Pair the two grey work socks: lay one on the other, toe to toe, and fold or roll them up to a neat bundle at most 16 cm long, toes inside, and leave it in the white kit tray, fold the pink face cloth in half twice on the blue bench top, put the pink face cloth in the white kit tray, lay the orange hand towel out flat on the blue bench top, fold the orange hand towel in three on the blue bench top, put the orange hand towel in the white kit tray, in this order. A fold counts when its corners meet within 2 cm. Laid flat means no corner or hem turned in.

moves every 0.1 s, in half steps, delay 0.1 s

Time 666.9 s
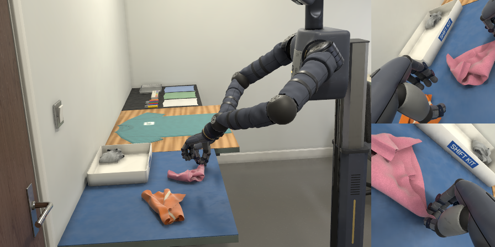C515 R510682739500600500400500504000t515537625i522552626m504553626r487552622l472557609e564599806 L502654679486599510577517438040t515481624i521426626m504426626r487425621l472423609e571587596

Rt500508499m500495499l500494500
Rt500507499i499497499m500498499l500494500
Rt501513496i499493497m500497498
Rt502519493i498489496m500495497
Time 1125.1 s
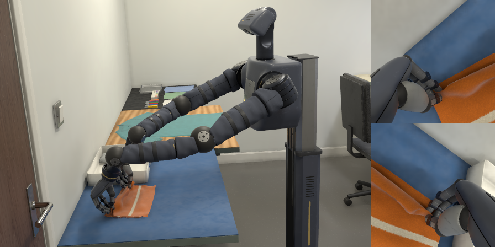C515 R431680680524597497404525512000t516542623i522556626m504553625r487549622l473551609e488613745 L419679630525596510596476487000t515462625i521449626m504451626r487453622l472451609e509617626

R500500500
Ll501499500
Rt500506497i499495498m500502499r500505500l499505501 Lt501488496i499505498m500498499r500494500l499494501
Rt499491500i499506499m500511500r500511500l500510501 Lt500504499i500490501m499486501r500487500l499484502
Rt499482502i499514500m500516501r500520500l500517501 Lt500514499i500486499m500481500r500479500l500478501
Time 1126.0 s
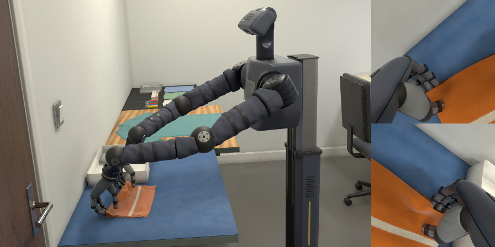C515 R430680680524597497404524512034t515523625i521571625m504571625r487570622l473569609e488613745 L419679630525596509596476487032t515477624i521430626m504430625r488432621l472429610e509617626

hold
Rl500502500
hold
hold
R500482500501500503500 L500484500499500502500
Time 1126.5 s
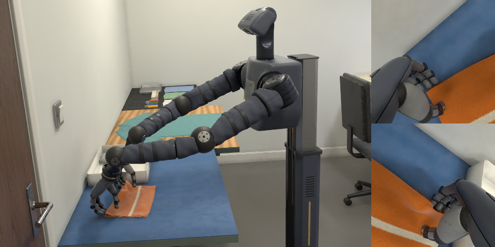C515 R430680680524597497404524512034t515522625i521572625m504571625r487572622l473574609e488613745 L419679630525596509596476487035t515478624i521429625m504428625r487428622l473426609e509617626

R500464500500500507500 L500466500500500504500
R500456500499502509500 L503458499500502507500
R504456500500502507500 L505458499501502510500
R514454499501500510500 L518456497501500510500
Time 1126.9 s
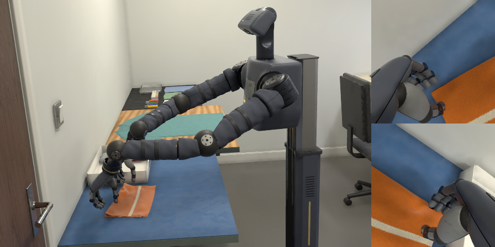C515 R430671680519598497403519513034t515522625i521572625m504571625r487572622l473574609e487610748 L420671630520598509597482487035t515478624i521429625m504428625r487428622l473426609e513621621

R526454499502500513500 L535456492501500510500
R538452499502500513500 L549454487502500513500
R549452496502500513500e492482525 L562452485504500514500
R559460495504500514500 L571460486504500514500e569536441
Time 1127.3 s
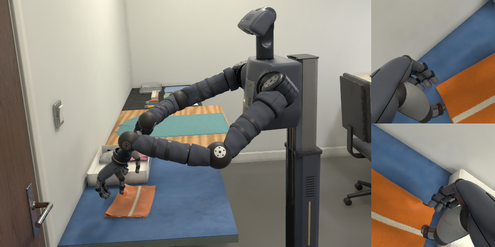C515 R438661680508600498401509513034t515522625i521572625m504571625r487572622l473574609e485607754 L429661628510599510599491487035t515478624i521429625m504428625r487428622l473426609e525630610

R563470495504500514500 L574470488503500511500
R558482497502500508500 L566482490502500508500
R546492497501500505500 L550492494503502506500
R524498498 L526498499
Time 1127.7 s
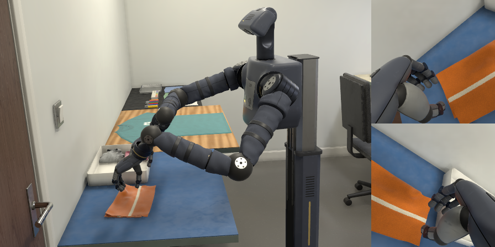C515 R450656679500600500401500514034t515522625i521572625m504571625r487572622l473574609e485607756 L443656626502599511599500486035t515478624i521429625m504428625r487428622l473426609e539636601

L507500500
R500502500
hold
hold
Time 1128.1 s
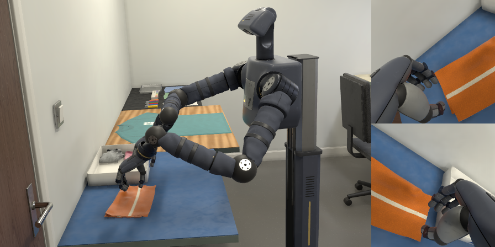C515 R451656679500600500401500514034t515522625i521572625m504571625r487572622l473574609e485607756 L444656625502599512599499486035t515478624i521429625m504428625r487428622l473426609e540637600

hold
hold
R502500501
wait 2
R500498500
hold
R497508501t500506500i500495500m500495500r500494500l500495500 L499508502t500495500i500505500m500505500r500505500l500505500
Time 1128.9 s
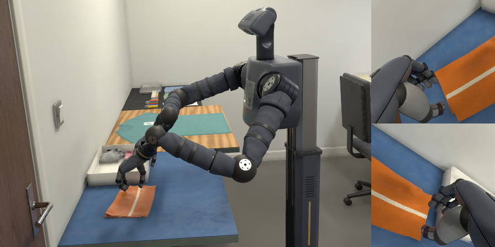C515 R451656679500600500401500514034t515522625i521572625m504571625r487572622l473574609e485607756 L444656625502599512599499486035t515478624i521429625m504428625r487428622l473426609e540636600

R496522502499500497500 L497522505498498499500
R495532504t500506500i500495500r500494500l500495500 L495534509i500506500m500505500r500505500
R491536507t500505500i500495500m500495500r500494500l500495500 L492536509499500497500t500496500i500506500m500506500r500506500l500505500
R491536507499500497500t500505500i500495500m500495500r500494500l500495500 L492536509499500497500t500497500i500506500m500505500r500506500l500505500
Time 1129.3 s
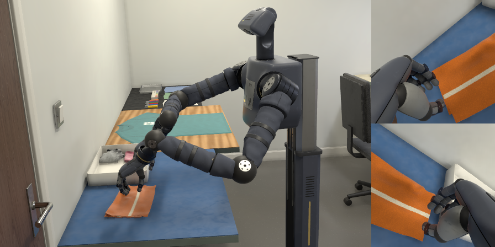C515 R450662679501600500401501513022t515529625i521566625m504566625r487565622l473568609e486610757 L443662627504599511599498487023t515473624i521435626m504434626r487434622l473431609e539638602

R494536506t500505500i500495500r500494500l500495500e503510502 L495534509t500497501i500506500m500506500r500506500l500505500
R494536506499500497500t500505500i500495500m500495500r500494500l500495500e503508502 L495534509498500499500t500497501i500506500m500506500r500506500l500505500
R494536506t500505500i500495500m500495500r500494500l500495500 L495536509498500496500t500496500i500506500m500506500r500506500l500505500
R495534504499498497500t500505500i500494500m500495500r500494500l500495500 L495536509t500494500i500506500m500506500r500506500l500505500
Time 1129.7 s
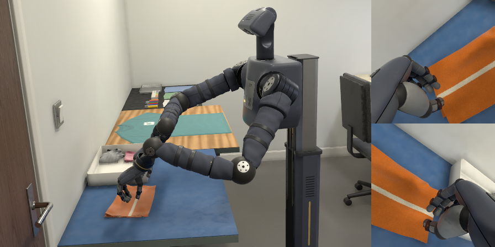C515 R448670681504600499401504514010t515535625i521560626m504559625r487557622l472562609e487613757 L442670629506599510599496487012t516469625i521442626m504442626r487442622l472438609e539640605

R495532504t500505500i500494500m500495500r500494499l500495500 L495532509498500499500t499493500i500506500m500506500r500506500l500505500
R495528504t500505500i500494500m500495500l500495500 L497528505i500506500m500506500r500505500l500505500
R497522501t500505500i500494500m500495500l500495500 L499522502t500494499l500505500
R500518500t500503499i500498499m500499500l500496500 L500520500t500493499l500505500
